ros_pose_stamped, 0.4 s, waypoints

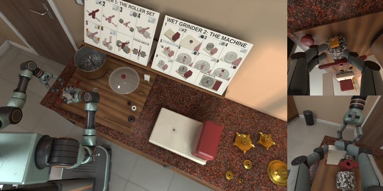R 459 -25 213, 24 87 -42, 97 -18 19, 24, tips 0 -22 144, 12 7 141, -12 32 147. L 563 80 109, -14 -46 -87, 83 -54 15, 35, tips 0 27 145, 12 -26 147, -12 -26 146. Base. Camera 15 -539 1300, 38 1 -92, 3 -100 0
right_pose: {position: {x: 0.4595, y: -0.0252, z: 0.2128}, orientation: {x: -0.615, y: -0.577, z: -0.460, w: 0.278}}
right_gripper: {position: 0.0240}
right_thumb: {thumb_x: 0.0000, thumb_y: -0.0219, thumb_z: 0.1442}
right_index: {index_x: 0.0115, index_y: 0.0068, index_z: 0.1407}
right_middle: {middle_x: -0.0115, middle_y: 0.0316, middle_z: 0.1472}
left_pose: {position: {x: 0.5625, y: 0.0802, z: 0.1086}, orientation: {x: 0.859, y: 0.447, z: -0.176, w: 0.179}}
left_gripper: {position: 0.0354}
left_thumb: {thumb_x: 0.0000, thumb_y: 0.0267, thumb_z: 0.1454}
left_index: {index_x: 0.0115, index_y: -0.0255, index_z: 0.1468}
left_middle: {middle_x: -0.0115, middle_y: -0.0261, middle_z: 0.1463}
base: {forward: 0.0000, left: 0.0000, turn_left: 0.000}

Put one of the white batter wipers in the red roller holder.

right_pose: {position: {x: 0.4582, y: -0.0194, z: 0.2075}, orientation: {x: -0.615, y: -0.571, z: -0.471, w: 0.271}}
right_gripper: {position: 0.0089}
right_thumb: {thumb_x: 0.0000, thumb_y: -0.0039, thumb_z: 0.1382}
right_index: {index_x: 0.0115, index_y: 0.0061, index_z: 0.1403}
right_middle: {middle_x: -0.0115, middle_y: -0.0004, middle_z: 0.1352}
left_pose: {position: {x: 0.5624, y: 0.0801, z: 0.1087}, orientation: {x: 0.859, y: 0.447, z: -0.176, w: 0.178}}
left_gripper: {position: 0.0349}
left_thumb: {thumb_x: 0.0000, thumb_y: 0.0264, thumb_z: 0.1453}
left_index: {index_x: 0.0115, index_y: -0.0247, index_z: 0.1461}
left_middle: {middle_x: -0.0115, middle_y: -0.0266, middle_z: 0.1465}
base: {forward: 0.0000, left: 0.0002, turn_left: 0.000}
